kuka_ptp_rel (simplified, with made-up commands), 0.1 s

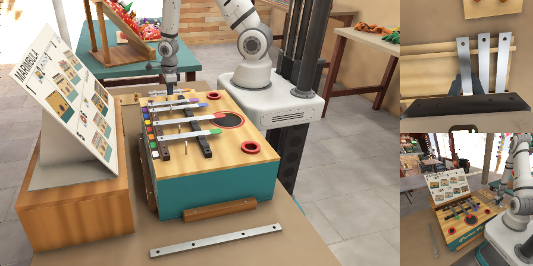R joints 39 37 136 -2 7 -33, 339 -223 27, 1 -1 -100, -7 -100 1, 23. Torso joints 485. Base. Camera 593 983 609, -27 -80 -53, -95 31 1

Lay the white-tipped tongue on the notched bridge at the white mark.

PTP_REL {A1 -0.81, A2 -2.92, A3 0.74, A4 0.15, A5 2.18, A6 0.65}
GRIP(0.1)
